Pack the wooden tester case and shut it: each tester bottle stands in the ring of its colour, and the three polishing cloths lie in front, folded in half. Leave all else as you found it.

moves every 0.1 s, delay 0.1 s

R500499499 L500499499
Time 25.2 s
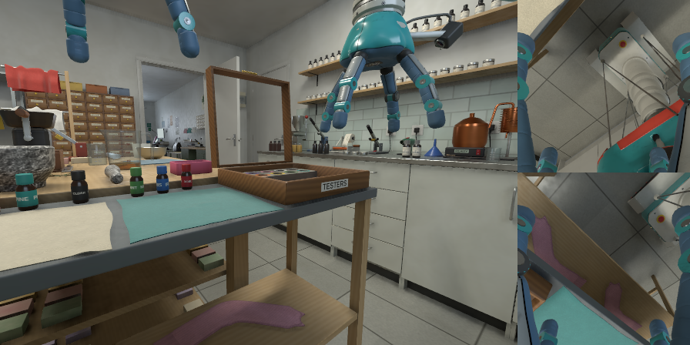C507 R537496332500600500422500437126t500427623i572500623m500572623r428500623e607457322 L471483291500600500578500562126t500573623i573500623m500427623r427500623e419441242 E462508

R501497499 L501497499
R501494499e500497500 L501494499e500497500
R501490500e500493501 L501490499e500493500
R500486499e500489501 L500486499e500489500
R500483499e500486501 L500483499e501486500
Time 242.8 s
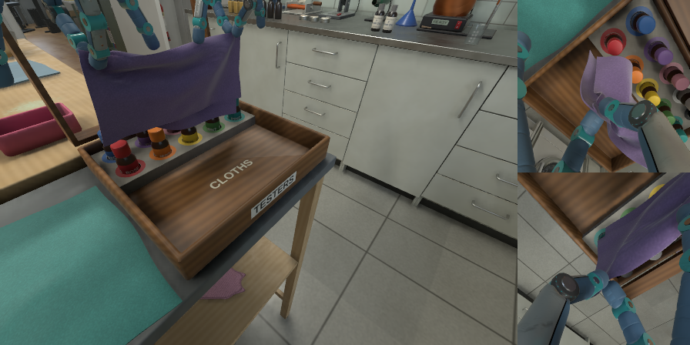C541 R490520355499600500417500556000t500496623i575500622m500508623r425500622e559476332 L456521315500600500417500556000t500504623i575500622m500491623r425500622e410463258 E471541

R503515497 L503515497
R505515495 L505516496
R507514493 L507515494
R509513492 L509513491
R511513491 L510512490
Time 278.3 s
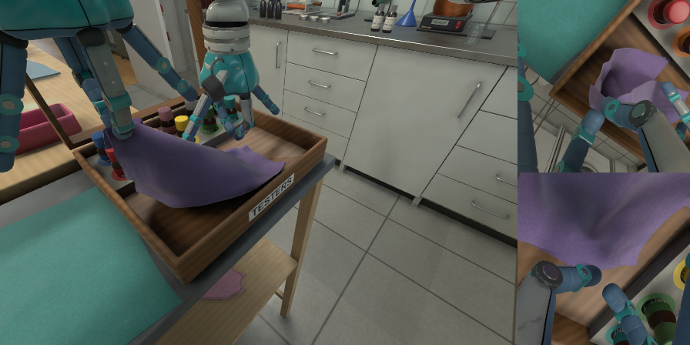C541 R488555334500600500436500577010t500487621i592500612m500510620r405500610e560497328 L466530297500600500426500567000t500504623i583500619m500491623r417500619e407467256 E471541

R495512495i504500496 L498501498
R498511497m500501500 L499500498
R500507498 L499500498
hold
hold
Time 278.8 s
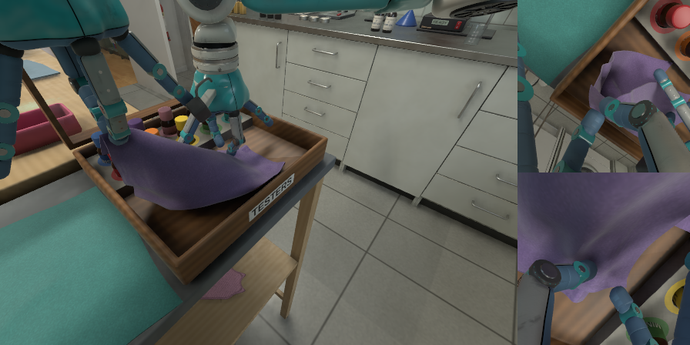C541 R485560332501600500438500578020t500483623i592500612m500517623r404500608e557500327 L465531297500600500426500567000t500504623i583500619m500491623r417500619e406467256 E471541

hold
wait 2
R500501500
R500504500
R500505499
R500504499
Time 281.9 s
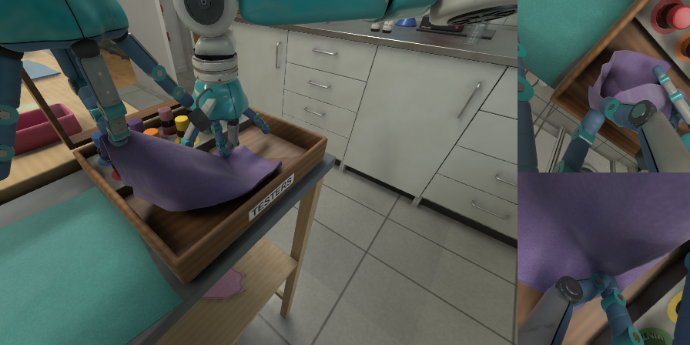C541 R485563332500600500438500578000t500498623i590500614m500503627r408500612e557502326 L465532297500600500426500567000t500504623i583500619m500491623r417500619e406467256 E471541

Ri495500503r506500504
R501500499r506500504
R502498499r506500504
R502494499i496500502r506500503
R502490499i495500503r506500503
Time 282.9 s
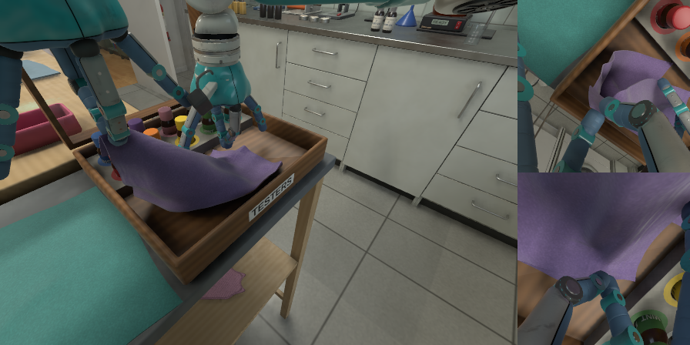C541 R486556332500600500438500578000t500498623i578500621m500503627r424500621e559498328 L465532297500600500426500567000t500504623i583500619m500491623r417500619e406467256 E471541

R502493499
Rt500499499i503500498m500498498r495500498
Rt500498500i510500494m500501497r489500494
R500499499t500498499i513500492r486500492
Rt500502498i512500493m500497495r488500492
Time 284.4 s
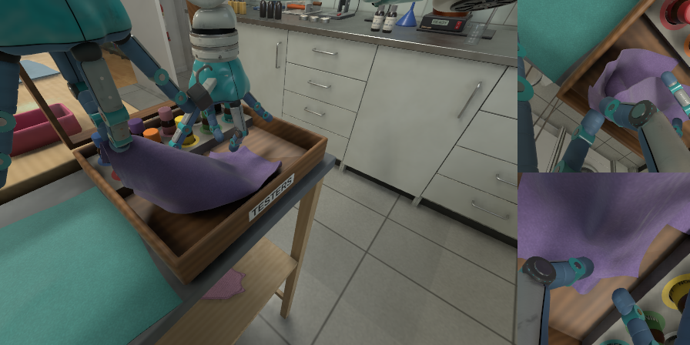C541 R486556331502600498435503576027t500480623i596500609m500520623r406500611e557499327 L467531294499600499426500567000t500504623i583500619m500491623r420500621e406467256 E471541

R498504498499500498500 L505497495
R499503498m500499500 L504497497
Rr498500498
R500500498501500499500 L503497499
Rr498500498
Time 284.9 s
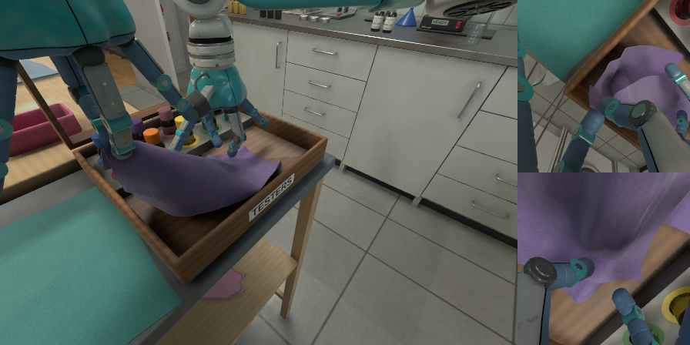C541 R485559331504600495434506574026t500481623i596500609m500519623r407500612e555500327 L468531291499600499426500567000t500504623i583500619m500491623r423500623e406467256 E471541

Rr498500498 L502497500
Rr496500496
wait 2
L501497500502500499500
L501498501503500497500
L500498501505500495500
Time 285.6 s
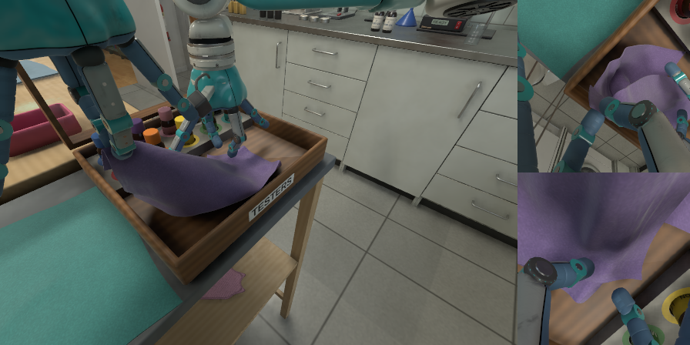C541 R485559331504600495433506574025t500481623i596500609m500519623r408500612e555500327 L469531291500600500426500567000t500504623i583500619m500491623r423500623e406467256 E471541

L498498502509500492500
L497499502513500490500
L496499503514500489500
L497498502513500489500
L498498502510500491500
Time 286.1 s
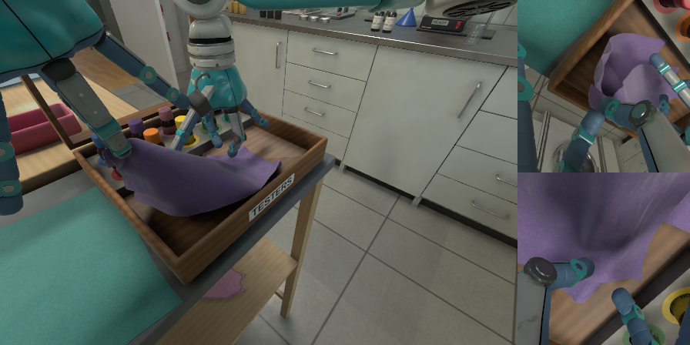C541 R485559331504600495433507574025t500481623i596500609m500519623r408500612e555500327 L467532293515597518426499567000t500504623i583500619m500491623r422500622e397470250 E471541

L498500500507500494500t500477483m500534474
Lt500483489i501500499m500526483r498500499
Lt500487492m500520488
hold
Lr499500499
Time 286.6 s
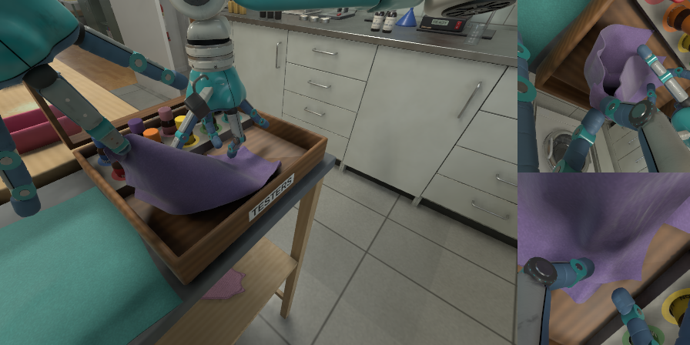C541 R485559330505600496434506575025t500481623i596500609m500519623r408500612e555500327 L467532293522594526426499567000t500505624i581500620m500492624r417500619e391473245 E471541

hold
hold
R499499498 Lr502500501
R498500497 Li505500497r503500502
R496501495
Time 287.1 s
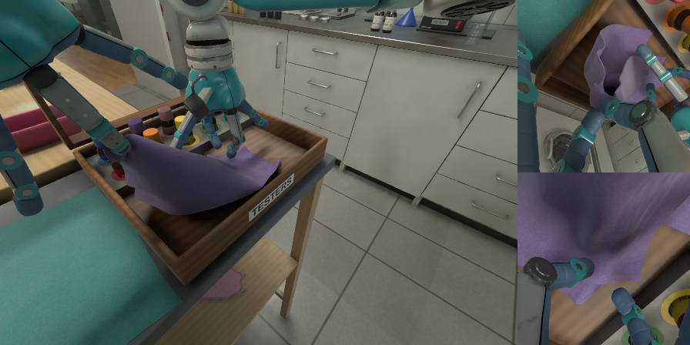C541 R485559330505600496434506575025t500481623i596500609m500519623r408500612e554500326 L467532293522594526426499567000t500505624i580500620m500492624r418500619e391473245 E471541

R495501494 Lr502500501
R495502493 Lr501500500
R496503494
R497503496 Lr501500500
R499502498 Lr503500501
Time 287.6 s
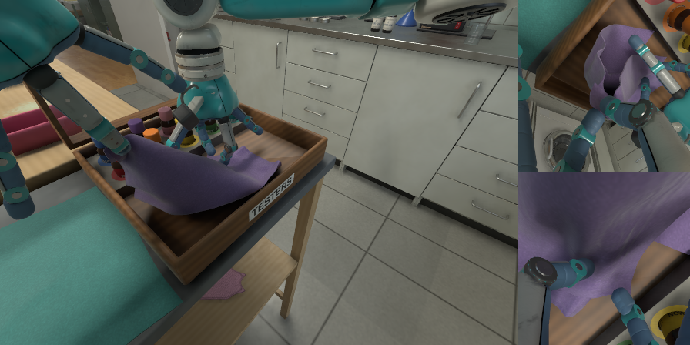C541 R482561327505600496434506575025t500481623i596500609m500519623r408500612e552501326 L467532293522594526426499567000t500505624i584500618m500492624r420500620e391473245 E471541

Lr504500502
Lr504500502
hold
hold
R500501500
R500503499
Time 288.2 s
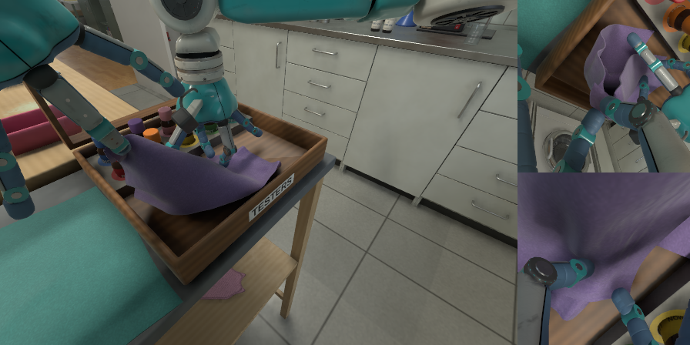C541 R482562327505600496434506575025t500481623i596500609m500519623r408500612e552502325 L467532293522594526426499567000t500505624i585500618m500492624r425500622e391473245 E471541

R501504499
R501503499
R500502499
Rm500501500
R501501499
hold
Rm500502501
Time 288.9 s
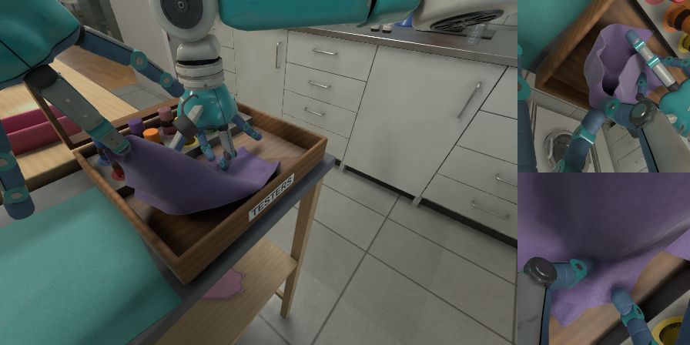C541 R482563327504600496434506575024t500481623i596500609m500518622r408500612e552503325 L467532294522594526426499567000t500505624i585500618m500492624r425500622e391473245 E471541

Rt500501501
Rm500502501
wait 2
Rm500503502
Rt500506500m500498501
Rm500496501
Rt500507499m500495500
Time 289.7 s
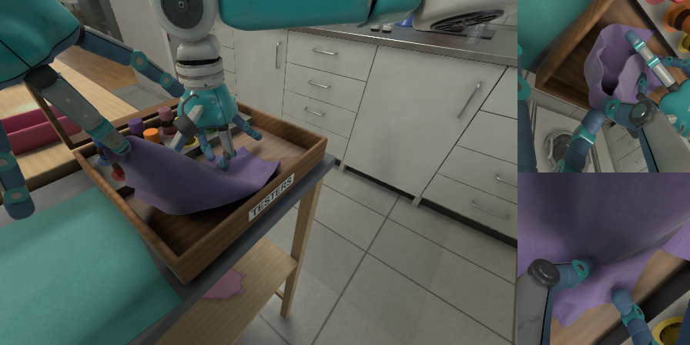C541 R482563327505600496434506575023t500482624i596500609m500518623r408500612e552503325 L467532294522594526426499567000t500505624i585500618m500492624r425500622e391473245 E471541

Rt500507499m500495500
Rm500495500
Rt500505500m500496500
Rt500505500m500496500
Rt500505500m500495500
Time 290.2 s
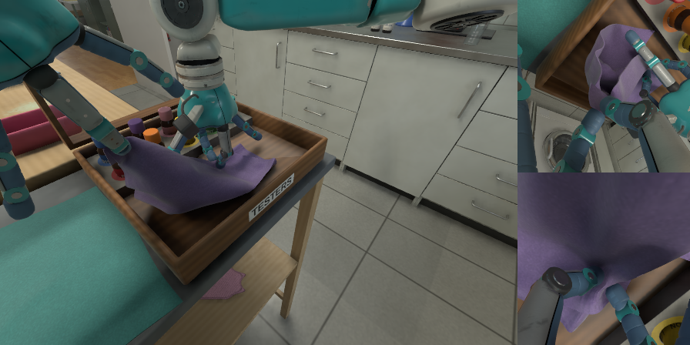C541 R482563327504600496434506575007t500491623i596500609m500511623r408500612e552503325 L467532294522594526426499567000t500505624i585500618m500492624r425500622e391473245 E471541

Rm500495500
Rt500500499m500494499
Rt500508496m500490495
Rt500518489i496500503m500477485r499500499
Rt500526482i495500504m500468473r501500501
Rt500527479i495500504m500465469r504500503
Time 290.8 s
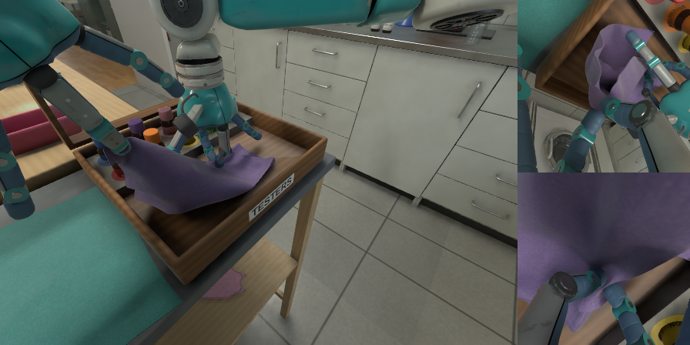C541 R482563327504600496434506575002t500494624i594500610m500509624r408500613e552503325 L467532294522594526426499567000t500505624i585500618m500492624r425500622e391473245 E471541

Ri495500504r504500503
Rt500526480i495500504r504500503
Ri494500504r504500503
Ri494500504
Ri494500504
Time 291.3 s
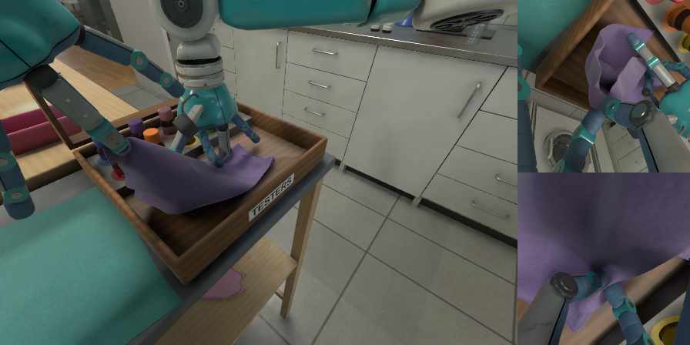C541 R482563327504600496434506575001t500495624i587500616m500509624r414500617e552503325 L467532294522594526426499567000t500505624i585500618m500492624r425500622e391473245 E471541

Ri494500503
Ri494500503
hold
Ri495500502
hold
R502500500 L501498500
R503497500 L501498501
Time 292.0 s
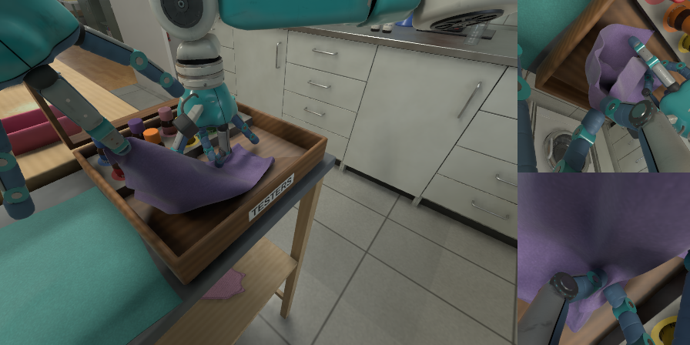C541 R482563327504600496434506575001t500495624i576500621m500509624r415500618e552503325 L467532294522594526426499567000t500505624i585500618m500492624r425500622e391473246 E471541

R504493501e503493504 L501499502
R504489502e504493504 L501499501
R505486504e505493504 L501498501
R507486504 L501498502
R507486504 L501498502
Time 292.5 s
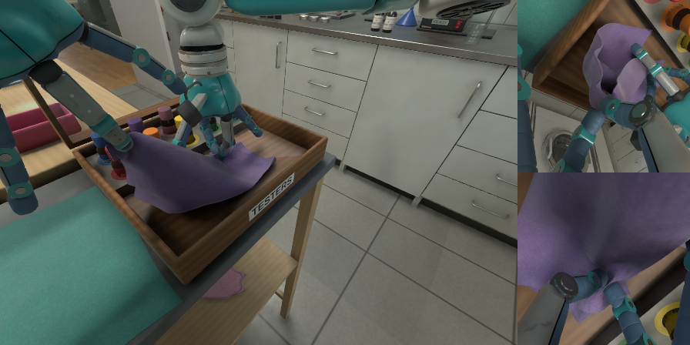C541 R484559328505600496434506575001t500495623i576500621m500509624r415500618e554500326 L467532295522594526426499567000t500505624i585500618m500492624r425500622e392473246 E471541

R508486504 L501498502
R508486505 L501498502
R508487506 L502498502
R509488506 L502498502
R509488505 L501499502
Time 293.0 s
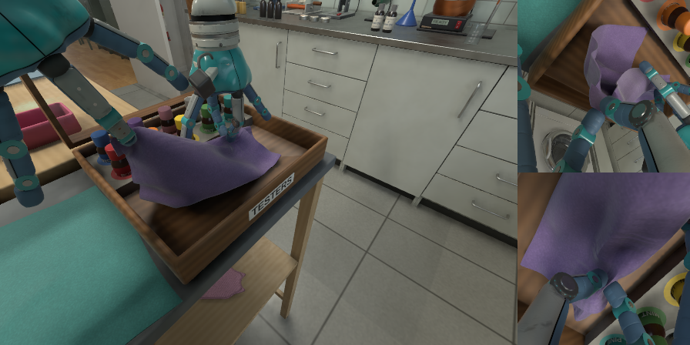C541 R488552331505600496434506575001t500495623i576500621m500509624r415500618e558496328 L467531296522594526426499567000t500505624i585500618m500492624r425500622e393473247 E471541

R509488505 L501499502
R508487505 L502498502e502496502
R508488505 L502498502
R508489504 L501499502
R506491503 L501499501
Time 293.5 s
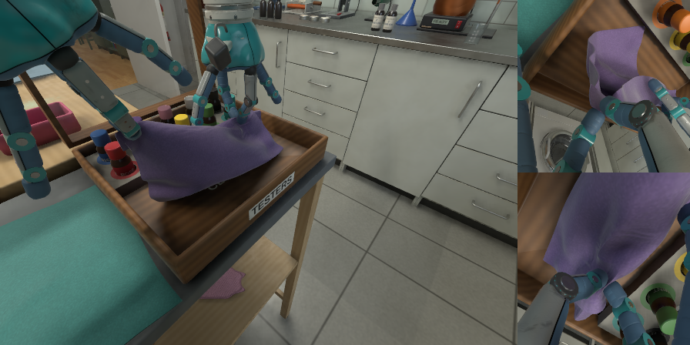C541 R492546335504600496434506575001t500495623i576500621m500509624r415500618e562492330 L468531298522594526426499567000t500505624i585500618m500492624r425500622e394471248 E471541

R504494502
hold
hold
hold
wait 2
R501501500m500466470
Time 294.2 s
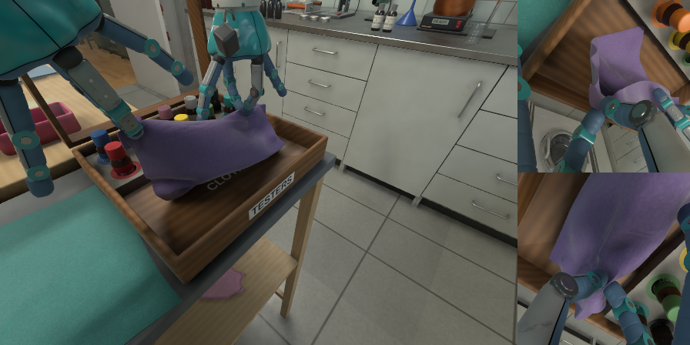C541 R494544336505600496434506575001t500495623i576500621m500509624r415500618e564491330 L468531298522594526426499567000t500505624i585500618m500492624r425500622e394471248 E471541

R501503501t500518486i504500498m500473478r497500498
R502503501t500500495i510500495m500493492r493500495
R502501501t500486499i515500491m500510499r489500491
R502499501t500484500i513500492m500514500
R502498500t500484502i510500493m500516503
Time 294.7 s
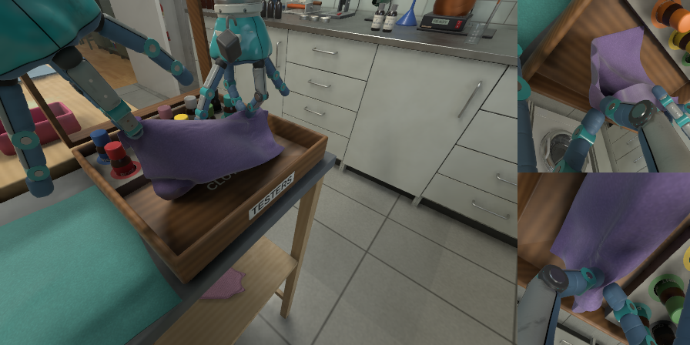C541 R494545337505600496434506575010t500488622i586500616m500511621r409500613e564492330 L468531298522594526426499567000t500505624i585500618m500492624r425500622e394471248 E471541

Rt500493501i506500495m500509502r495500495
R501498499i505500496m500503501r497500497
Rt500501500r497500497
Rm500499500
Ri501500499r495500495
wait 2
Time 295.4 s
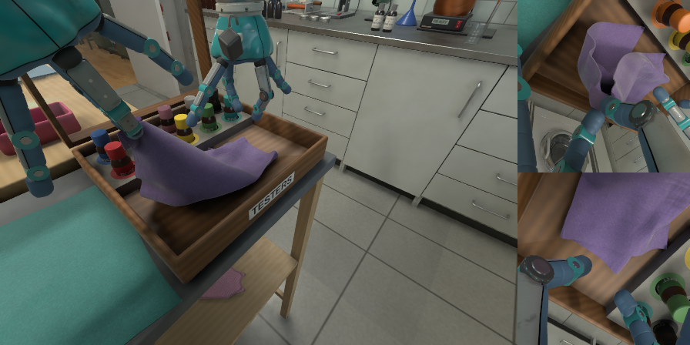C541 R495545337505600496434506575031t500478623i596500609m500522623r407500612e564492330 L468531298522594526426499567000t500505624i585500618m500492624r425500622e394471248 E471541

Rr497500497
Rr497500497
Rt500497500m500504500 L500498500
R501498500t500495500m500505500 L501496500
R503496501t500496500 L502492501
R505494503501499500500 L504487502
R506493504501498501500 L505482503
R507492504501497501500 L505479503
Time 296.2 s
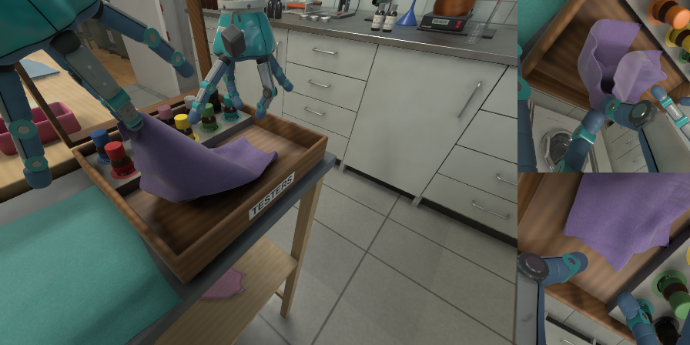C541 R496544338505600496433506574039t500474623i596500608m500526623r407500612e565491330 L469528299522594526426499567000t500505624i585500618m500492624r425500622e395470248 E471541

R507492504 L505477504
R507492505501498501500 L505476504
R508493505501497501500 L505477504
R509494505500497501500 L505477503
R510495505500498501500 L505476503
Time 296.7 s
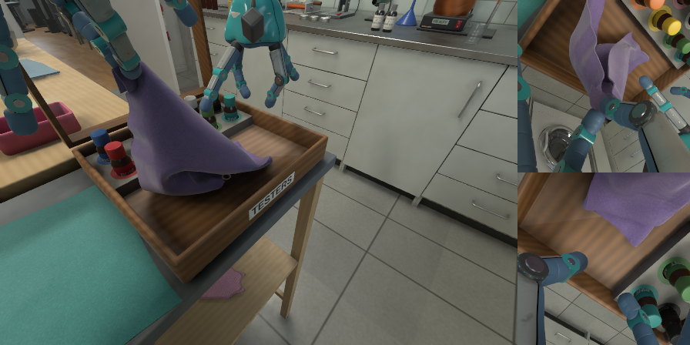C541 R499541341503600498430504571040t500474623i596500608m500526623r407500612e570489331 L471517301522594526426499567000t500505624i585500618m500492624r425500622e397463250 E471541

R510495505501498501500 L505476503
R510496505501498500500 L504477503
R510496505501498500500 L503477503
R509496505500498501500 L503476503
R510496506500497501500 L504476503
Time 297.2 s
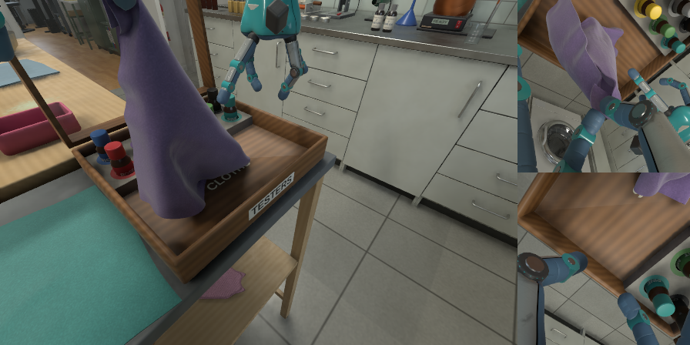C541 R505539344502600499427502568040t500474623i596500608m500526623r407500612e576487330 L474503304522594526426499567000t500505624i585500618m500492624r425500622e400456251 E471541

R510497506501497501500 L504477503
R509497505501498501500 L503478503
R508497504501498501500 L503479502
R507497503 L503483501
R505497502 L502489500
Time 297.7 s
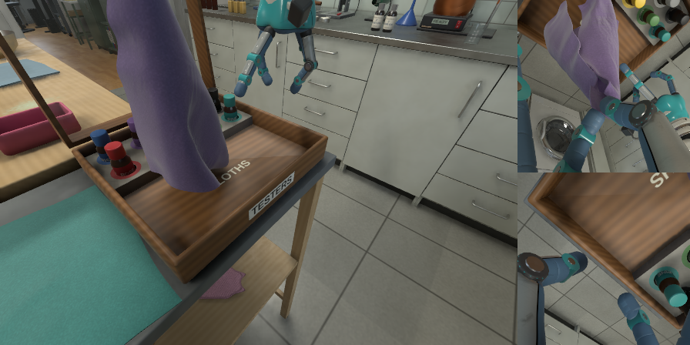C541 R509538347500600500424500565040t500474623i596500608m500526623r407500612e580486330 L475493306522594526426499567000t500505624i585500618m500492624r425500622e403451252 E471541

R502498500 L501494500
hold
hold
hold
hold
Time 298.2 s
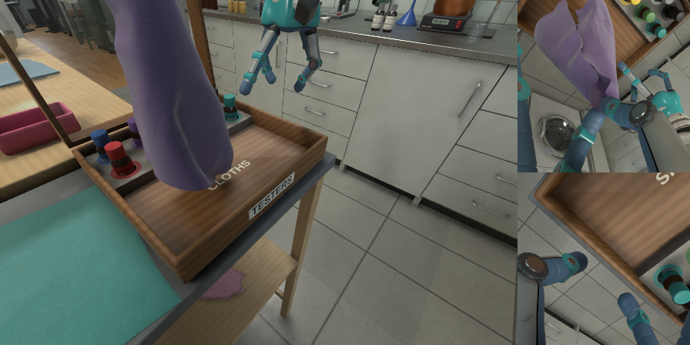C541 R510538348500600500424500564040t500474623i596500608m500526623r407500612e581486330 L475490306522594526426499567000t500505624i585500618m500492624r425500622e404449252 E471541

hold
hold
hold
hold
hold
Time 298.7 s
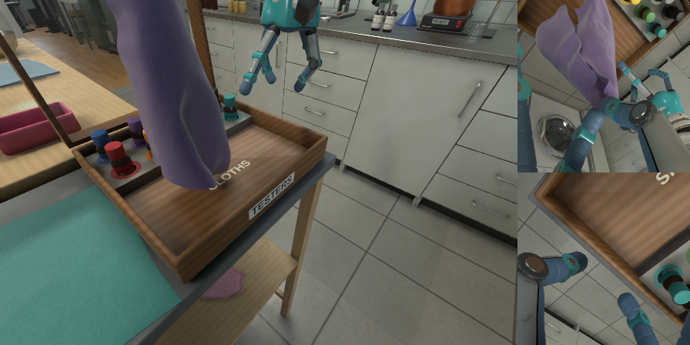C541 R510538348500600500424500564040t500474623i596500608m500526623r407500612e581486330 L475490306522594526426499567000t500505624i585500618m500492624r425500622e404449252 E471541

hold
hold
hold
hold
hold
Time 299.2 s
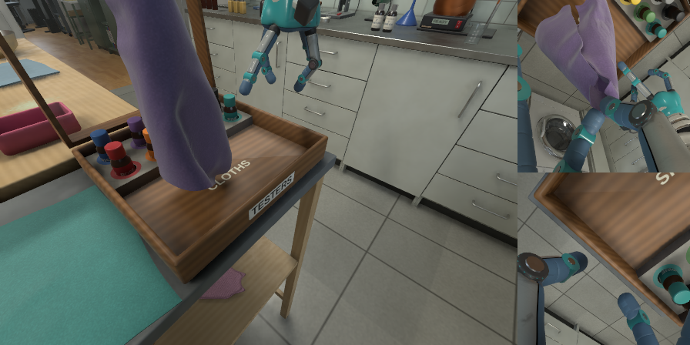C541 R510538348500600500424500564040t500474623i596500608m500526623r407500612e581486330 L475490306522594526426499567000t500505624i585500618m500492624r425500622e404449252 E471541

hold
hold
hold
hold
hold
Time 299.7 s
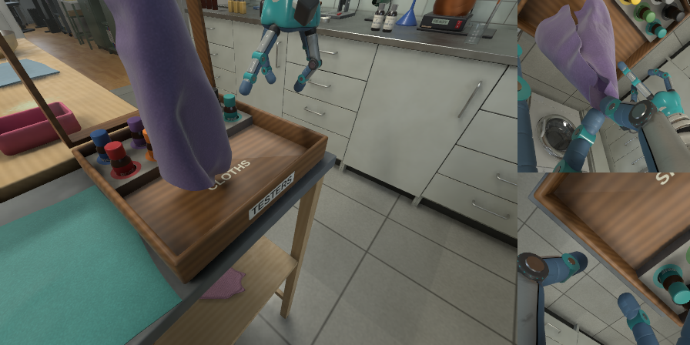C541 R510538348500600500424500564040t500474623i596500608m500526623r407500612e581486330 L475490306522594526426499567000t500505624i585500618m500492624r425500622e404449252 E471541

hold
hold
hold
hold
hold
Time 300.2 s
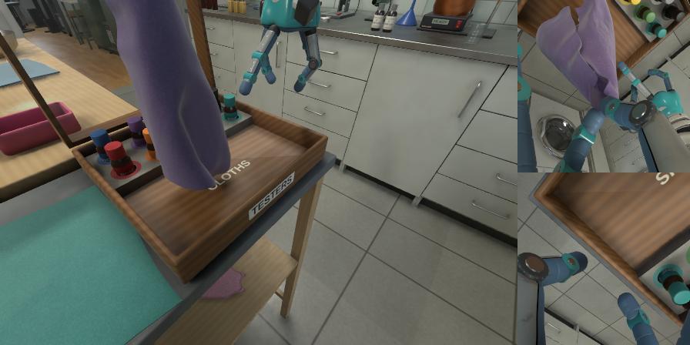C541 R510538348500600500424500564040t500474623i596500608m500526623r407500612e581486330 L475490306522594526426499567000t500505624i585500618m500492624r425500622e404449252 E471541

hold
hold
hold
hold
hold
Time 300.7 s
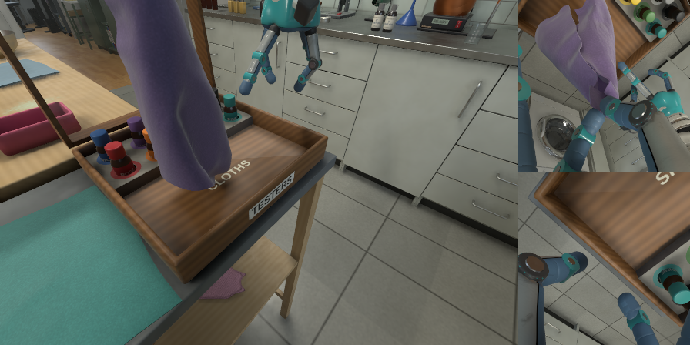C541 R510538348500600500424500564040t500474623i596500608m500526623r407500612e581486330 L475490306522594526426499567000t500505624i585500618m500492624r425500622e404449252 E471541

L499497499500502500500
L498496500500505501500
L497495501499509502500
L497493501497512502500
L495491501497514503500
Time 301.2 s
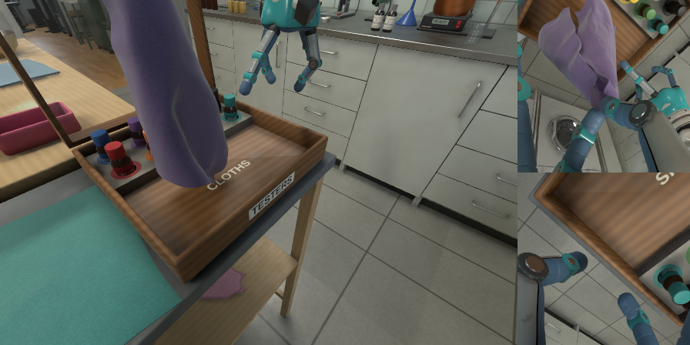C541 R510538348500600500424500564040t500474623i596500608m500526623r407500612e581486330 L474489306523595522433499574000t500505624i585500618m500492624r425500622e404450252 E471541

L495491500498516504500
L495491500498516504500
L495491501498516504500
L495491501498516504500
L495492501498516504500
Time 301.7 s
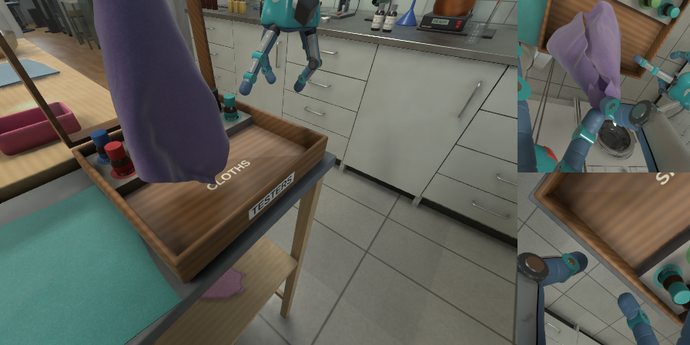C541 R510538348500600500424500564040t500474623i596500608m500526623r407500612e581486330 L471485307521597511458499591000t500505624i585500618m500492624r425500622e406449253 E471541

L494491501498516504500
L494491501499516504500
L495492501499516504500
L495492501499515505500
L495491501500515505500
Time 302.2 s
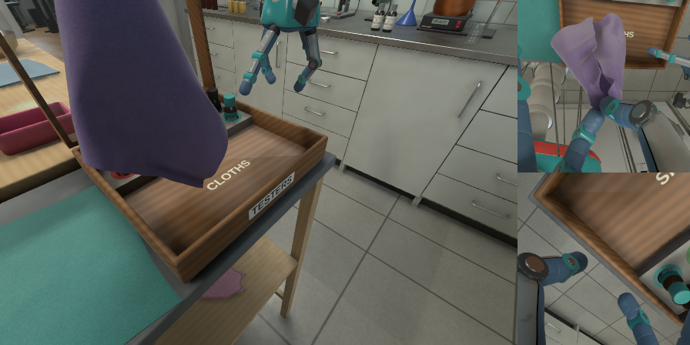C541 R510538348500600500424500564040t500474623i596500608m500526623r407500612e581486330 L468481308516599502487500599000t500505624i585500618m500492624r425500622e410447255 E471541

L496491500500516505500
L495491500500516504500
L495491501500516504500
L497493500501516505500
L499496499501516505500e505491499
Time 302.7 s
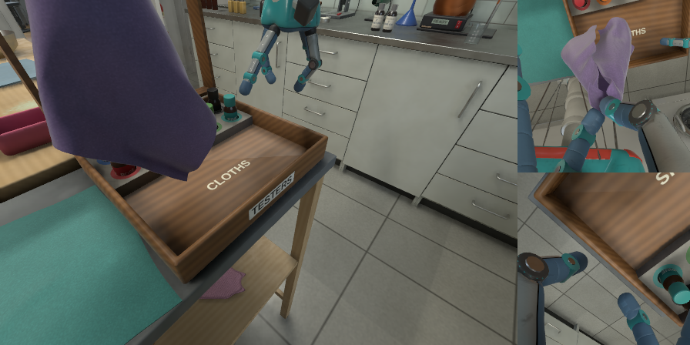C541 R510538348500600500424500564040t500474623i596500608m500526623r407500612e581486330 L465477308508600499517500599000t500505624i585500618m500492624r425500622e415444256 E471541

L500497499501516504500e505489499
L500497499501516504500
L500499499501516503500
L501499499501516502500
L501499499501516501500
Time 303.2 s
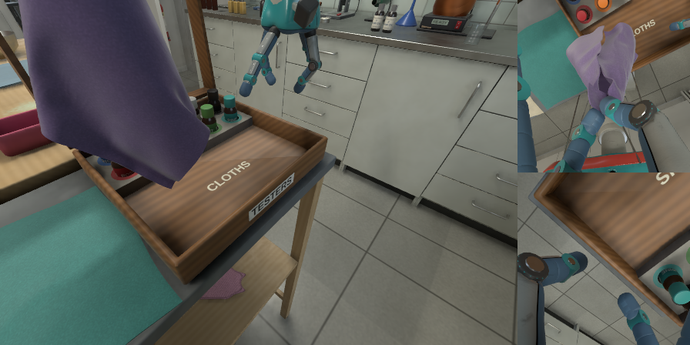C541 R510538348500600500424500564040t500474623i596500608m500526623r407500612e581486330 L464477308501600499546500589000t500505624i585500618m500492624r425500622e417441256 E471541

L501498499501516501500
L500498499500516500500e500495498
L500498499500515500500
L500498499500515500500e500495498
L501499499500516500500
